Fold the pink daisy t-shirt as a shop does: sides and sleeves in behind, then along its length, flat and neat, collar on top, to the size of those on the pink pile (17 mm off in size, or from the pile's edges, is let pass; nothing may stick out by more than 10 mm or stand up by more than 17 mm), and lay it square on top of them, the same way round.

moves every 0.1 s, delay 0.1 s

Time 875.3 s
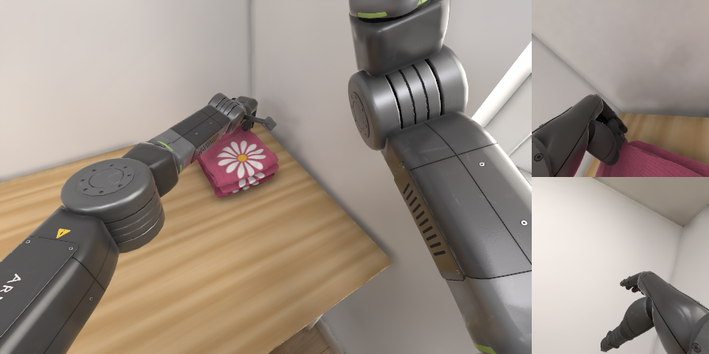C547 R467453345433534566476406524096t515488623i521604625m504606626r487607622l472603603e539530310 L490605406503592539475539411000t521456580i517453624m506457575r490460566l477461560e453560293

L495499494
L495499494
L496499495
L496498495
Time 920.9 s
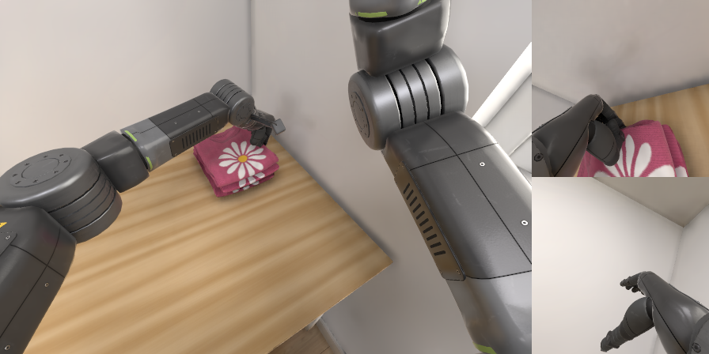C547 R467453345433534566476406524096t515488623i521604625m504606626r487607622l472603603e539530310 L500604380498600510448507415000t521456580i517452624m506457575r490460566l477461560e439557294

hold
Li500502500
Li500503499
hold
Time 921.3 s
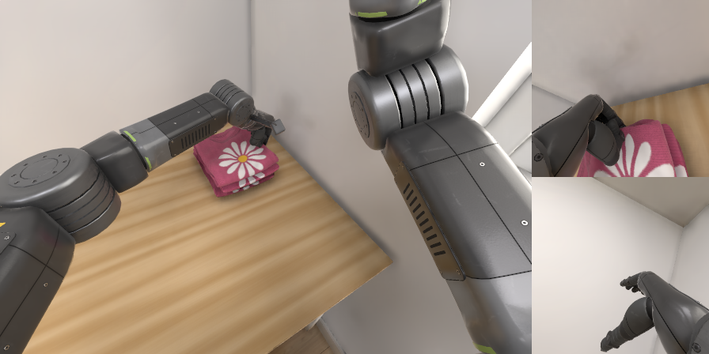C547 R467453345433534566476406524096t515488623i521604625m504606626r487607622l472603603e539530310 L500605380498600510448507415000t521456580i517452624m506457575r490460566l477461560e439557294

Li500500499
Li500500501
Li500501500
hold
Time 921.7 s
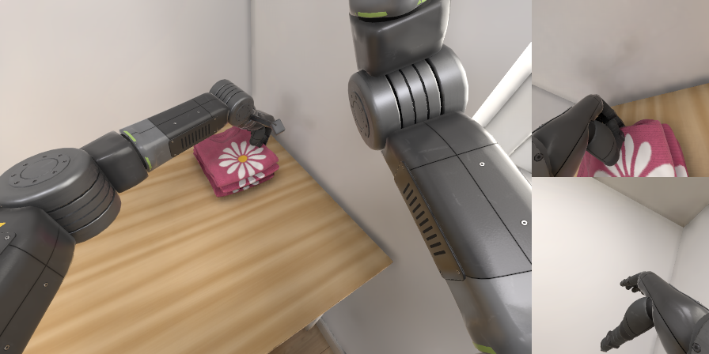C547 R467453345433534566476406524096t515488623i521604625m504606626r487607622l472603603e539530310 L500605380498600510448507415000t521456580i517453624m506457575r490460566l477461560e439557293

L500498499i500501500
L501498500i500498501
L502498500
L503498501
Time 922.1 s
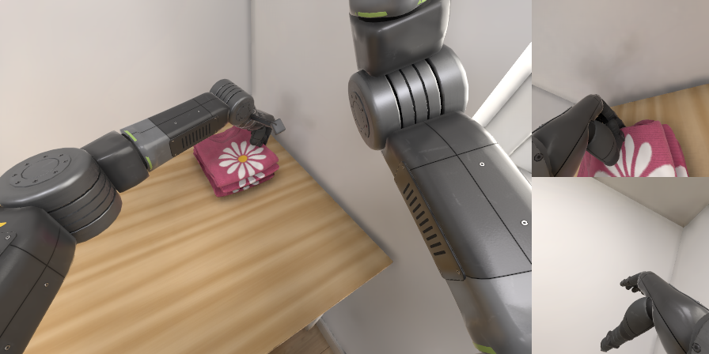C547 R467453345433534566476406524096t515488623i521604625m504606626r487607622l472603603e539530310 L500604380498600510448507415000t521456580i517453624m506457575r490460566l477461560e439557294

L503498501
L504498502
L506498502
L508498502
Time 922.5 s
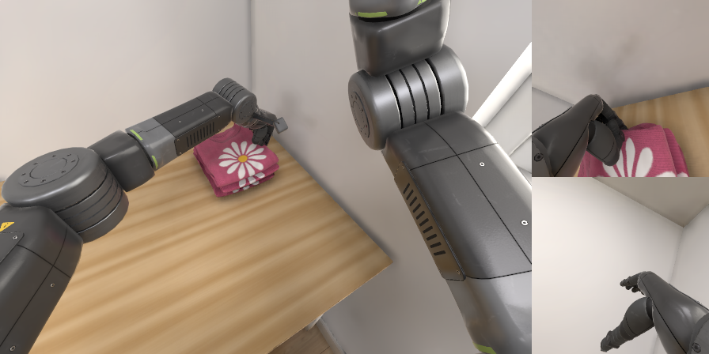C547 R467453345433534566476406524096t515488623i521604625m504606626r487607622l472603603e539530310 L501604381498600509448507415000t521456580i518452625m506457575r490460566l477461560e441557294

L509498501
L509497500
L509497499
L509497495
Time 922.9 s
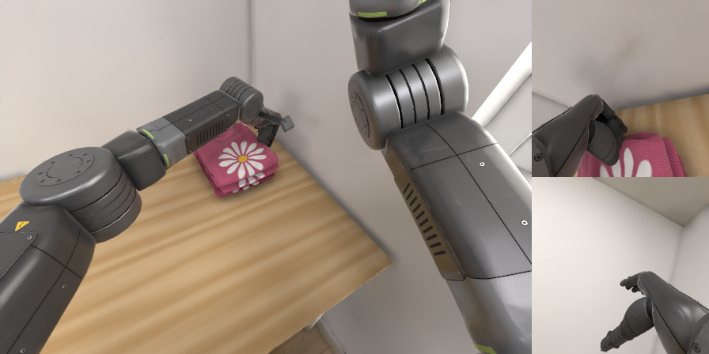C547 R467453345433534566476406524096t515488623i521604625m504606626r487607622l472603603e539530310 L505604382498600509448507415000t521456580i518452625m506457575r490460566l477461560e446557294

L510497492
L508497489
L507497488
L506497488e495496500
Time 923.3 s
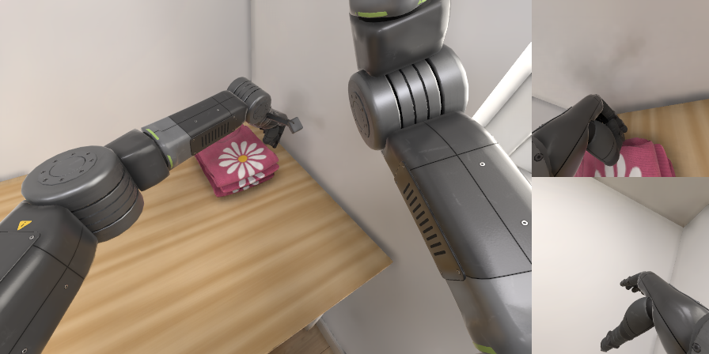C547 R467453345433534566476406524096t515488623i521604625m504606626r487607622l472603603e539530310 L508603379498600510448507415000t521456580i518452625m506457575r490460566l477461560e447556294

L506497489
L505498490
L503499492
L501499495
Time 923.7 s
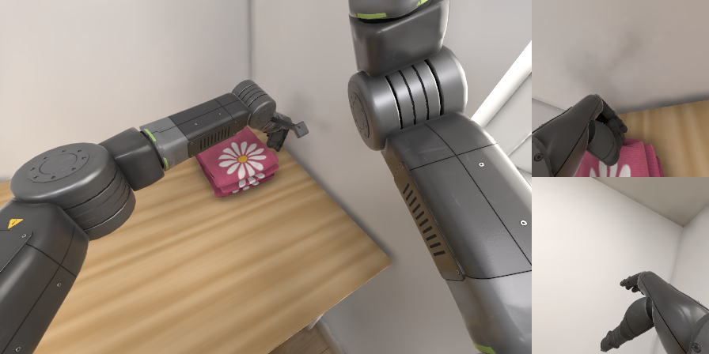C547 R467453345433534566476406524096t515488623i521604625m504606626r487607622l472603603e539530310 L511603376498600510448507415000t521456580i518452625m506457575r490460566l477461560e444555294

hold
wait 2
L500499498
L500500497
L499501496
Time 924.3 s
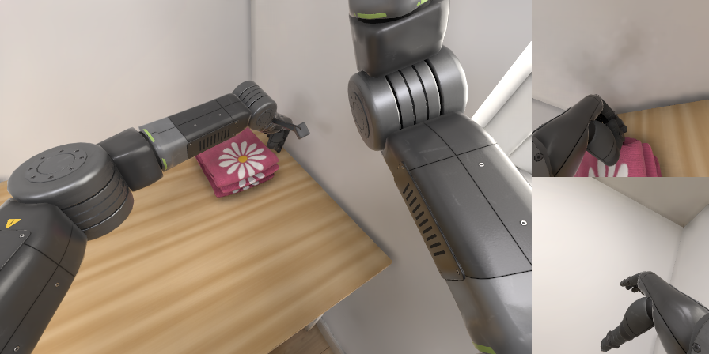C547 R467454345433534566476406524096t515488623i521604625m504606626r487607622l472603603e539530310 L511603375498600510448507415000t521456580i518452625m506457575r490460566l477461560e444555294

L498501496
L498501496
L498501496
L498501496
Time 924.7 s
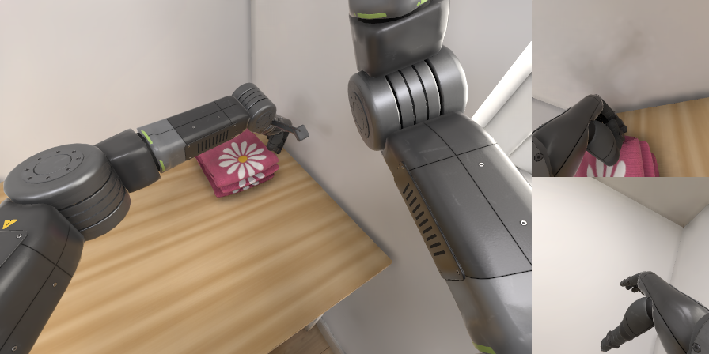C547 R467454345433534566476406524096t515488623i521604625m504606626r487607622l472603603e539530310 L511604374498600510448507415000t521456580i518452625m506457575r490460566l477461560e442555294

L497501496
L496500496
L495500497
L495499496
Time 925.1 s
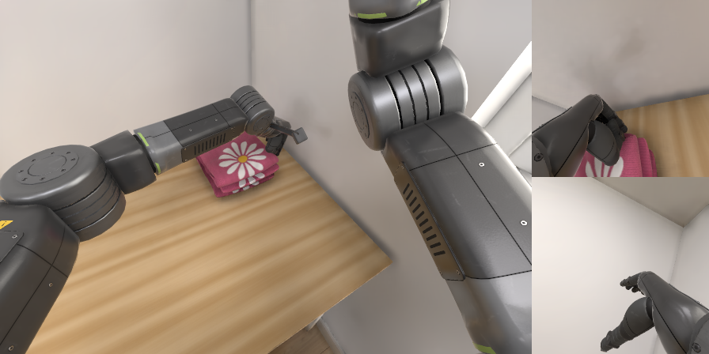C547 R467453345433534566476406524096t515488623i521604625m504606626r487607622l472603603e539530310 L510604373498600510448507415000t521456580i518452625m506457575r490460566l477461560e440556294

L495499496
L495499496
L496499497
L496499496
